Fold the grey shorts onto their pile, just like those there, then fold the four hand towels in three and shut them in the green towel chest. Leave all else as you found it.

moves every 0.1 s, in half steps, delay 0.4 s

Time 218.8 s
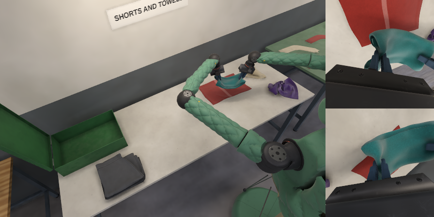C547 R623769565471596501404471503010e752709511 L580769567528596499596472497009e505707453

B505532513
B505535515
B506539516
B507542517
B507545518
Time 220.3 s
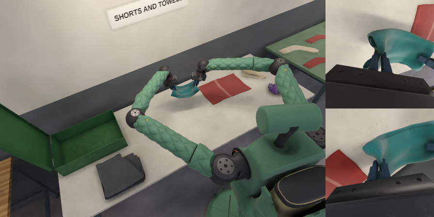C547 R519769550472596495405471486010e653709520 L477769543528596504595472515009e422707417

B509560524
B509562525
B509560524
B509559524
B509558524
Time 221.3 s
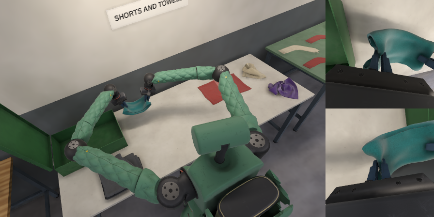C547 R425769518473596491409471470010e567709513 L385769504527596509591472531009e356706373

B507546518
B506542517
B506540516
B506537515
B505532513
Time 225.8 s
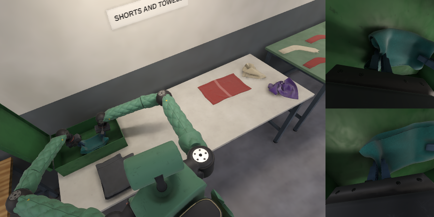C547 R335816469475596486416471455010e473734488 L298816449525596513584472545009e295728320

R511498505505500494509 L495498494497500508518
R513496507506498492500 L492496494496500509500
R514496505504500491525 L492496494496500509526
R514496505504500491500 L492494494496500509500
R512496504506500492514 L490494493495500511514
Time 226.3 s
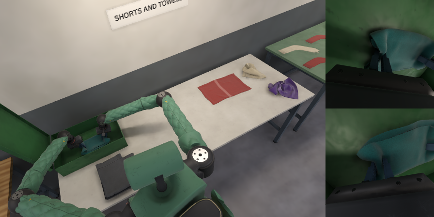C547 R336820469476596487415472455020e472735488 L297820449524596513585473545018e295730320

R512496504506500492500 L492494494495500511500
R512492504504500491500 L492494494496500509500
R510482503502500494500 L496486495e506494519
R507470500502500497500 L500470497498500503500
R506446502504500495500 L500442497496500505500
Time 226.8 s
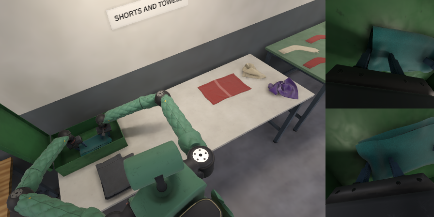C547 R339820471484598492413482454054e470732487 L294820447515599508587483546054e295726321

R508424503505500494500 L500422497495500506500
R508410503505500494500 L498412496497500508500
R509412501503500492500e481460491 L498410496497500508500
R507412500503500492500e478456489 L498412496497500508500
R506412502503500492500 L498412499495500506500
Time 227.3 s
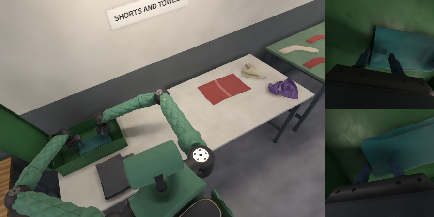C547 R340811472490599495412489453054e469724487 L293812446510599505588489546054e295719321

R506416502503500492500 L498414499495500506500
R506418502502500494500 L500416500495500506500
R507434500504500495500 L501434498495500506500
R506458499 L502458497e508486520
R503482500 L501480498e506496519
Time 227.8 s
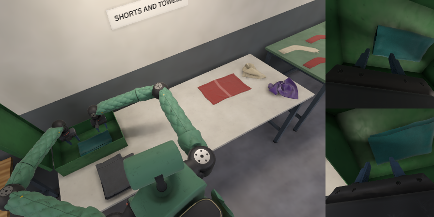C547 R342788472496600498412496453054e468710486 L291788446504600502588496547054e296707319

R503492500
hold
hold
hold
B500497499
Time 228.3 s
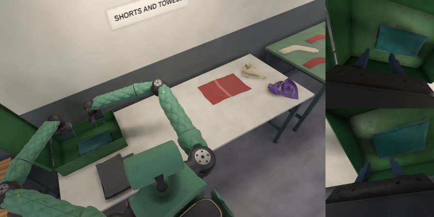C547 R342776472499600500412500453054e468704485 L291776445500600500588500547054e297702320

B500492498
B500487496
B500481494
B500476492
B500470491
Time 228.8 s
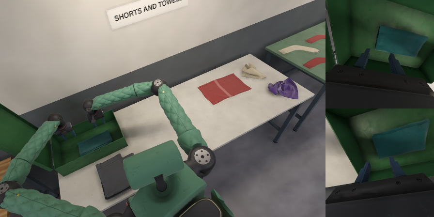C547 R343777473500600500412500453054e469704485 L291777446500600500588500547054e297702320

B500465489
B500460487
B500455485
B500451484
B499446483
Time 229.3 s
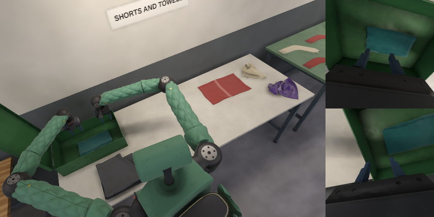C547 R358777485499600500410500456054e487704495 L306777459500600500590500544054e310701336

B499443482
B499439480
B500436479
B500434479
B499431478
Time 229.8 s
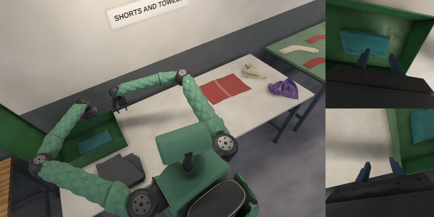C547 R385777505500600500408500460054e512704507 L332777482500600500592500539054e328701356

B499429477
B499429477
B499427476
B499425476
B499426476
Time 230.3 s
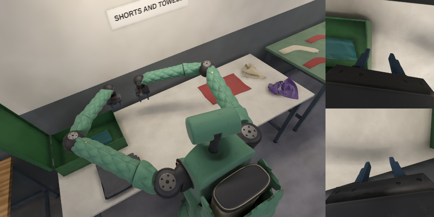C547 R429777533500600500405500468054e556704525 L374777515500600500595500532054e360702389

B499427476
B499428477
R500496497 B499429478
B499430478
B499434478
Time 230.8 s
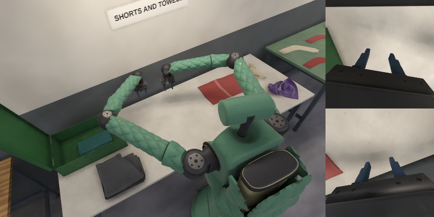C547 R486777563500600500403500477054e617704544 L430777550500600500597500523054e407702430

B499435478
B499440481
B499441481
B500446483
B500449484
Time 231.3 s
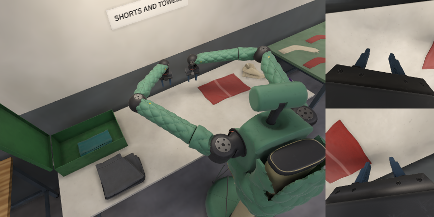C547 R532777582500600500401500485054e656704553 L475777573500600500599500515054e440702452

B499454485
B500458486
B500463488
B500468490
B500473492
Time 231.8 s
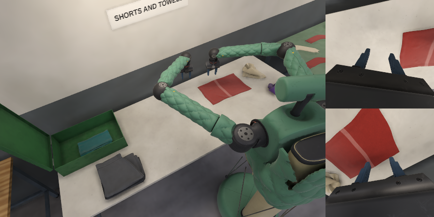C547 R576777597499600500400499491054e696704559 L518776592500600500600500509054e474702473

B500479493
B500485495
B500490497
hold
hold
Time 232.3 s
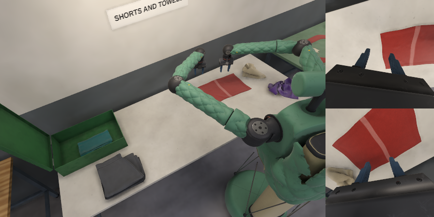C547 R605777605499600500400499496054e725704561 L547777602500600500600500504054e499702487

hold
hold
hold
hold
hold
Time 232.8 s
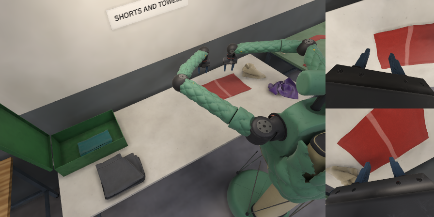C547 R610777606500600500400500497054e729704562 L552777604500600500600500503054e502702488

hold
hold
R495504486500498500500 L501504498500498500500
R487514473500494500497 L501514498500494500497
R474530454500490500500 L501528498500490500500
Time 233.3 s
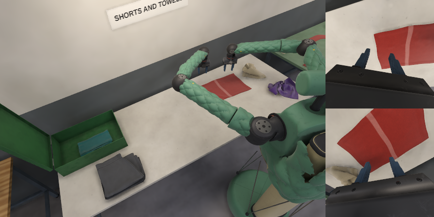C547 R610777606500600500400500497054e729704562 L552777604500600500600500503054e502702488

R460542436500486500500 L502540501500486500500
R454548427500484500500 L500548503502484501500
R455546425500484500500 L499548502502484501500
R455548423500484500500 L500548500500484500500
R456546428500486500497 L500546500500486500496
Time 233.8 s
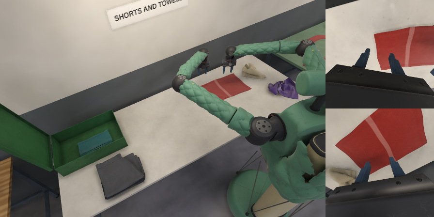C547 R606780600500600500400500492051e727706562 L551780604500600500600500507054e502703489

R457548427500486500500 L500546500502486501500
R455550425500484500500e444534499 L500548500502484501500e518528523
R455548425499484502500e438534497 L502548501500484500500
R456544428499484502497 L502546501500484500497
R455548425500484500500 L499548502500484500500
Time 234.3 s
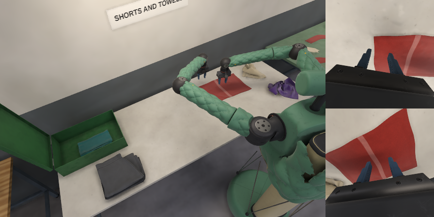C547 R593794581500600500402500478048e716713563 L551794605500600500598500522047e502710491

R457548429500486500500 L499544502502484501500
R468534445500488500500 L500532500502488501500
R481520464 L501522498500494500500
R493520483 L503520500
R499526494499498502500 L503526500
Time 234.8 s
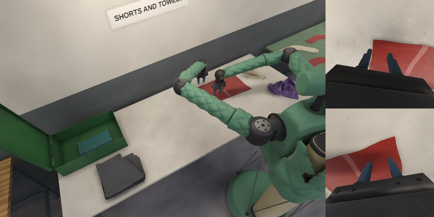C547 R581808561500600500407500464045e703719562 L550808606500600500593500536044e504715493

R503532500 L503530500
R503530500 L501530498
R501522498 L502520497
R501512498 L502512497
R503508500 L504506498
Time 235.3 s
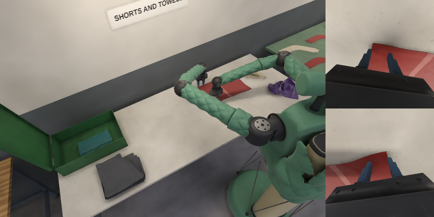C547 R575817553500600500409500458045e696725561 L550817606500600500591500542044e505719495

R503506500502500501492 L504506498500500500492
R506504499 L504504498
R506502499500500500490 L506502499500500500490
R506502502500500500490 L507504500499498502490
R508502503500500500490 L509502501499500502490
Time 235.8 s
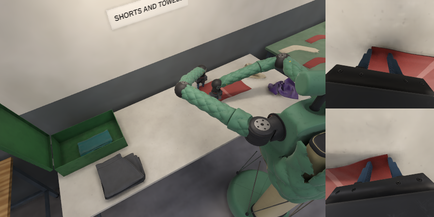C547 R575823553500600499409500458045e696728560 L550823606500600500591500542044e505722495

R510502503500500500492 L509502501500500500493
R509502501500500500490 L509504501500500500490
R509502501500500500493 L507502500
R509502501500500500492 L507502500500500500493
R510502503 L509502501
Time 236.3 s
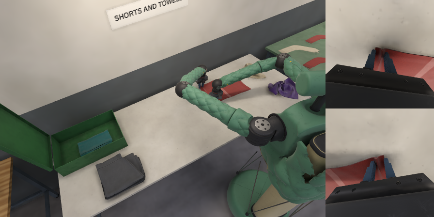C547 R576823554500600500409500458020e697728561 L551823607500600500591500542020e507723496

R510502500 L509502501
R510502500 L509502501
R510502500 L509502501
R509502501 L507502500
R507502500 L507502497
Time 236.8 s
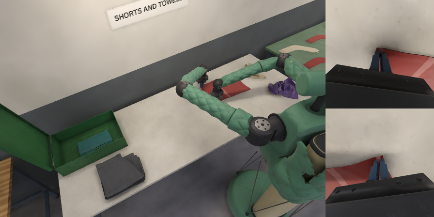C547 R578823554500600500409500458006e698728561 L553823607500600500591500542006e507723497

hold
R506502499 L504502498
hold
hold
R507496500 L506496499
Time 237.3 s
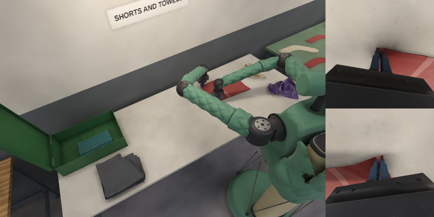C547 R579823555500600500409500458006e699728561 L554823608500600500591500542006e508723498

R512488501 L510490503
R516474505 L518476506
R523462506 L524460508
R530458510499500502500 L529456508500500503500e527488524
R535462510 L532460511e534490532
R535464516499500502500 L535462513500500503500
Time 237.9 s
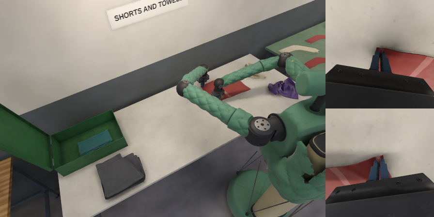C547 R581823556500600500409500458006e701728561 L555823609500600500591500542006e509723499

R532466514499500502500 L534466515498500503500
R532464514498500503500 L534464515
R532466514 L532466514499500502500
R535466513498500503500e532488501 L535464513499500504500
R535468513498500506500e539496501 L535466513498500506500
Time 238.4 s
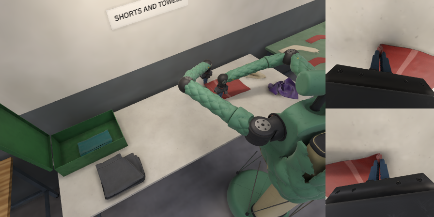C547 R589812559499600499409499458006e712721563 L563813612498600499591502542006e514717503

R537474514496502512500e552516500 L535474513493500513500
R538482515490502520500e570528499 L538480515490500520500
R538498515486500527500e581552497 L539500514487500528500
R533506516486500529500 L533506516488500531500
R529522511486500529500 L529522511486500529500
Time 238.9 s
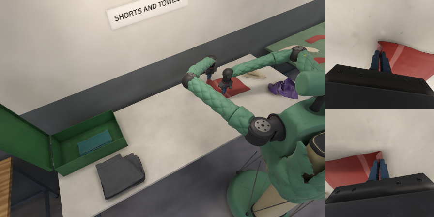C547 R597804564494600497409494458006e725717563 L571804616495600497591506542006e522712509

R527524510486500529500 L526522509486500529500
R527528510486500529500 L526526509486500529500
R527528510487500528500 L527526510487500528500
R525526510487500528500 L527524510487500528500
R525528510487500528500 L526526509489502529500
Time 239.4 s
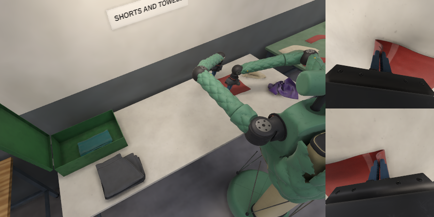C547 R606806568470594485414467461005e747731561 L580806621470594485586533540006e543712523

R526526509488500526500 L526526509489502529500
R526524509488500526500 L527524510488500526500
R531522512489500522500 L532522511490500520500
R532518514492500514500e526546477 L531516512494500515495
R523510512497500508500e515526486 L524508508
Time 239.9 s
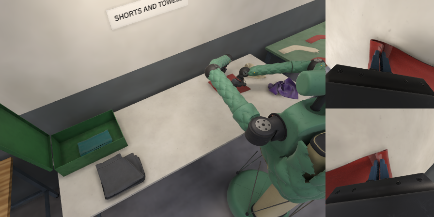C547 R613814571447581474426442466005e764749554 L587814624447581474574559533006e568720533

R514502505499500504504e502516494 L515502503499500504503
L501498498
R498494496500500500511 L498496496500502500512
R494494495 L494492495
R495494496501500498508 L494494495500500500508
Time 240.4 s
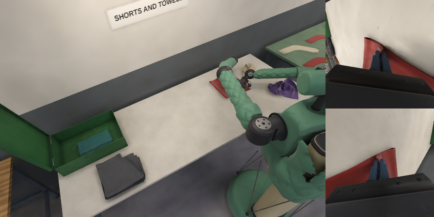C547 R620819575437571469435430471005e772758549 L595819628437571469564571529004e584729536

R495494496 L495494496
R497492498 L498492496
R504488501501500498500 L506488499502500497500
R518484506502500494504 L516486505504500495505
R538476515505500489500 L538476513505500489500
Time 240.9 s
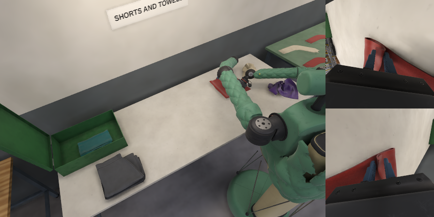C547 R621819575436571469436429471024e773758549 L595819628436570469564571529024e585729536

R554466524508500486504 L555466520507500483504
R557458524510500480500 L555456523510500480500
R550452519512500474504 L549452521512500477504
R540448517514500471500e491430516 L540448517514500471500
R538444515516500467504 L537446514516500467504
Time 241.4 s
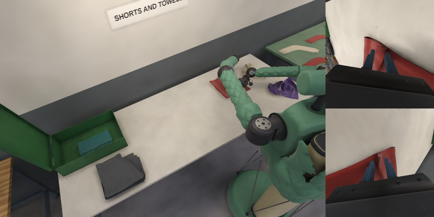C547 R626815578440575471432434469032e777751549 L601815631440575471568566531033e587726537

R537442514515500466500 L534444515516500467500
R538442513515500466504 L538444515516500467503
R542444513516500467500 L541446515516500467500
R542450513516500467500 L541450515515500466500
R545458513516500465500 L544460515515500466500
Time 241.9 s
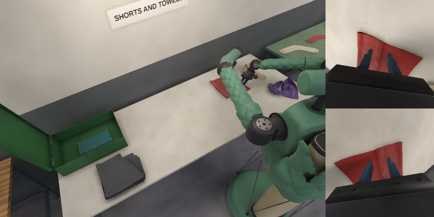C547 R638803583458589480419454463040e778735551 L612803636458589480581546537041e582719536

R543472512515500466500e477452508 L542474513514500468500
R533482509510500475500 L531484508510500475500e505520504
R521488505506500485500 L519488504507500483500
R510492500
L502496497
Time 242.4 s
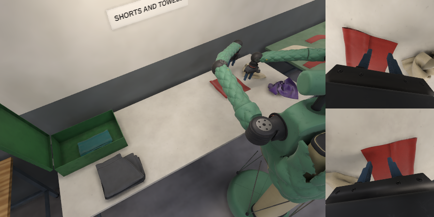C547 R651789587490599496410489459044e775715552 L625790642490599495590511541044e570713533

hold
hold
hold
hold
R497498498
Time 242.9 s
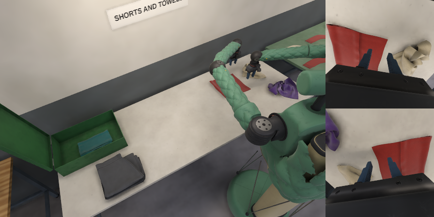C547 R655788589500600500409500458044e775712552 L629788643500600500591500542044e568713532

R495498496 L495498496
R495498496
hold
hold
R500510497 L501510496
R501526498 L502526497
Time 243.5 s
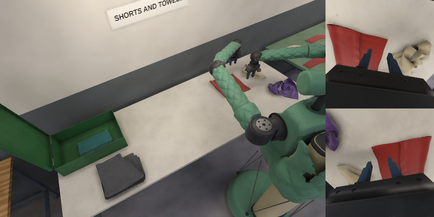C547 R655788589500600500409500458044e774712552 L629788643500600500591500542044e568713532

R504552501 L504552498
R507576500500498500500 L507574500
R507588500 L508588499
R507584500e487546508 L508586499502498501500
R506560499 L507560497
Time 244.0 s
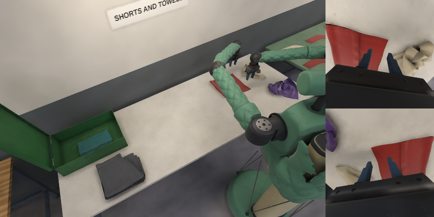C547 R655792589500600500409500458044e774713552 L629793643500600499591500542044e568714533

R502536497 L505534496
R501528496 L499526494
R498528496 L498528496
R498532499 L497530498
R498532499 L498532499
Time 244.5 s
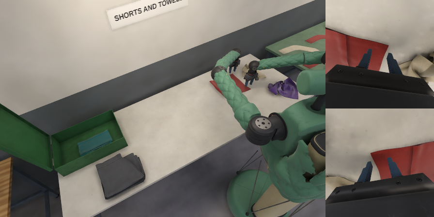C547 R657813590500600499409500458044e774723553 L632813644499600500590501543044e573726534

R498522499 L500524497
R498512496 L500512497
R499508494 L498504496
R498506496501500498492 L499506494500500500490
R497504498 L498506496500500500490
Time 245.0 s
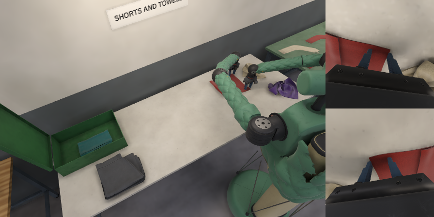C547 R657822590500600500409500458044e773728553 L632822643499600500590501543044e575732534

R497504498500500500490 L495506496500500500490
R495504496500500500490 L494506495500500500493
R494502495500500500490 L492506494500500500490
R494502495498500499493 L490506493500500500492
R492502494498500499490 L489506492498500499490
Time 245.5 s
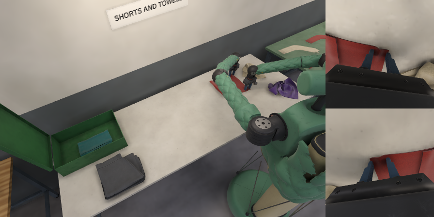C547 R657823589500600500409500458034e772729554 L632823643499600500590501543034e575733534

R492502494 L490506493
R493502493500500500493 L490506493500500500493
R493502493 L489506492500500500493
R492502494 L489506492
R492502494 L490506493
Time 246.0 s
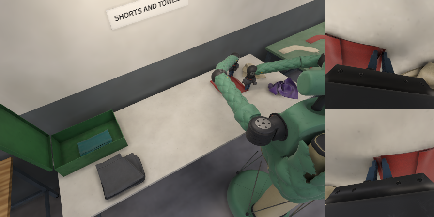C547 R655823589500600500409500458014e771730554 L630823643500600500590500543014e573733534

R492502494 L490506493
R495502494 L490506493
R495502494
hold
hold
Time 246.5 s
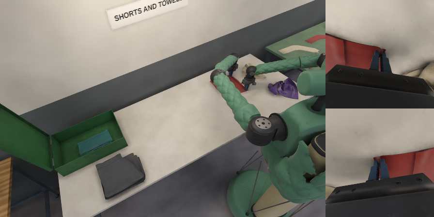C547 R654823588500600500409500458006e770730555 L629823642500600500590500543007e571733533

hold
R496496495 L492500494
R492490494 L489492492
R483476490 L481478489
R475462487501500498500e473486510 L475462487
R472458484501500498495e470484510 L470456483501500498500
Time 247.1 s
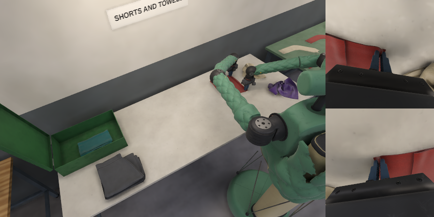C547 R653823588500600500409500458006e769730555 L628823642500600500590500543006e570732533

R469460482501500498500e470488510 L469462482502500497500
R467464484501500498500 L466464483
R466466485501500496500 L466466483501500498500
R466464485 L468462486
R465466484502500497500 L467466484501500496500
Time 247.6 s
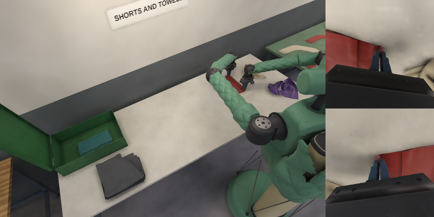C547 R647815585501600500409501458004e765725556 L621815639501600501590499543006e560726530

R466470483503498492500 L467468481503500492500
R466474483505500486500 L463472483505500486500
R463482483508500479500 L463484483508500479500
R465492484512500474500 L463496483512500474500e441530469
R467506484512500469500 L467508484514500471500
